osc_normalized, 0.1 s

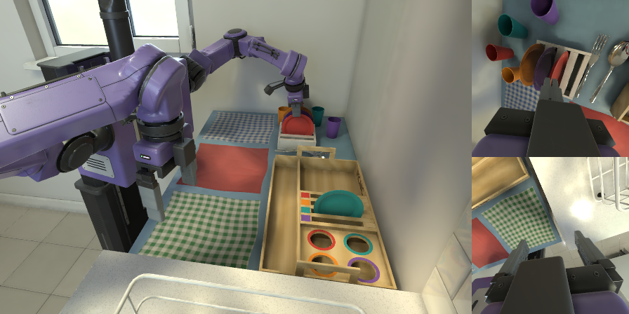R 348 -260 1067, 0 0 -100, 0 -100 0, 94. L 411 417 952, 4 39 -92, 27 -89 -37, 3. Base. Camera 621 -588 1405, -35 77 -54, 92 40 -2

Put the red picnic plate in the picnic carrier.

[0.000, 0.000, 0.000, 0.000, 0.000, 0.000, -1.00, 0.000, 0.000, 0.014, 0.000, 0.000, 0.000, 1.00, 0.000, 0.000, 0.000]
